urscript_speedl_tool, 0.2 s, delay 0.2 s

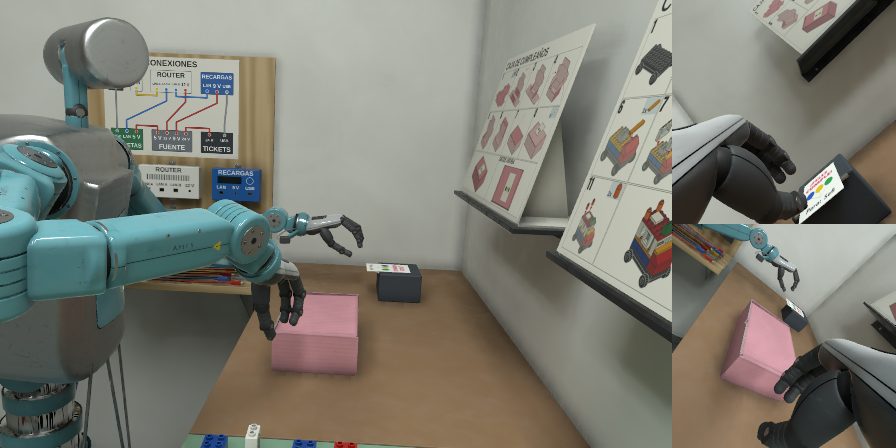R -76 313 788, 8 98 16, 43 -17 89, 34, tips 15 22 124, 21 71 125, 4 72 125. L 60 322 1371, 71 71 -2, -71 71 2, 22, tips 15 -29 125, 21 -65 126, 4 -65 126. Base. Camera 450, 1 19 98, 100 -4 0

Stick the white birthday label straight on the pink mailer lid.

speedl(in_tool([0.000, 0.000, 0.000, 0.00, 0.00, 0.00]), a=5) # right
rq_move(164) # right
set_thumb([0.000, 0.000, 0.000]) # right
set_index([0.000, 0.000, 0.000]) # right
set_middle([0.000, 0.000, 0.000]) # right
speedl(in_tool([0.003, 0.039, 0.137, 0.46, 0.03, 0.03]), a=5) # left
rq_move(202) # left
set_thumb([-0.001, -0.005, 0.000]) # left
set_index([0.000, 0.005, -0.001]) # left
set_middle([0.000, 0.006, 0.000]) # left
set_base([0.000, 0.000, 0.00])
